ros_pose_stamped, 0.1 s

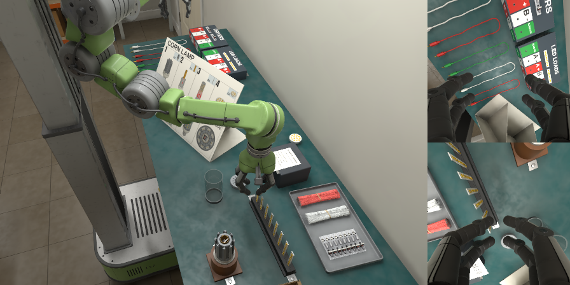R 368 -441 915, -1 0 -100, -94 35 1, 14, tips 18 -15 147, 18 15 147, -18 14 147, -18 -14 147. L 370 437 1039, 8 -7 -99, 92 -39 10, 80, tips 18 48 147, 18 -48 147, -18 -48 147, -18 48 147. Base. Camera 100 -925 1656, 21 66 -72, 95 -31 -1
right_pose: {position: {x: 0.3677, y: -0.4412, z: 0.9154}, orientation: {x: 0.571, y: -0.821, z: -0.003, w: 0.007}}
right_gripper: {position: 0.0139}
right_thumb: {thumb_x: 0.0184, thumb_y: -0.0149, thumb_z: 0.1466}
right_index: {index_x: 0.0184, index_y: 0.0151, index_z: 0.1469}
right_middle: {middle_x: -0.0184, middle_y: 0.0144, middle_z: 0.1465}
right_ring: {ring_x: -0.0184, ring_y: -0.0145, ring_z: 0.1466}
left_pose: {position: {x: 0.3695, y: 0.4371, z: 1.0392}, orientation: {x: 0.832, y: 0.552, z: 0.014, w: 0.048}}
left_gripper: {position: 0.0799}
left_thumb: {thumb_x: 0.0184, thumb_y: 0.0483, thumb_z: 0.1470}
left_index: {index_x: 0.0184, index_y: -0.0476, index_z: 0.1469}
left_middle: {middle_x: -0.0184, middle_y: -0.0476, middle_z: 0.1469}
left_ring: {ring_x: -0.0184, ring_y: 0.0476, ring_z: 0.1469}
base: {forward: 0.0000, left: 0.0000, turn_left: 0.000}

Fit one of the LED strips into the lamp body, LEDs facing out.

right_pose: {position: {x: 0.3898, y: -0.4145, z: 0.9019}, orientation: {x: 0.683, y: -0.730, z: -0.001, w: 0.002}}
right_thumb: {thumb_x: 0.0184, thumb_y: -0.0151, thumb_z: 0.1467}
right_index: {index_x: 0.0184, index_y: 0.0155, index_z: 0.1471}
right_middle: {middle_x: -0.0184, middle_y: 0.0148, middle_z: 0.1467}
right_ring: {ring_x: -0.0184, ring_y: -0.0146, ring_z: 0.1468}
left_pose: {position: {x: 0.3697, y: 0.4369, z: 1.0391}, orientation: {x: 0.832, y: 0.552, z: 0.013, w: 0.049}}
left_gripper: {position: 0.0802}
left_thumb: {thumb_x: 0.0184, thumb_y: 0.0485, thumb_z: 0.1470}
left_index: {index_x: 0.0184, index_y: -0.0484, index_z: 0.1469}
left_middle: {middle_x: -0.0184, middle_y: -0.0484, middle_z: 0.1469}
left_ring: {ring_x: -0.0184, ring_y: 0.0484, ring_z: 0.1469}
base: {forward: 0.0001, left: -0.0001, turn_left: 0.000}
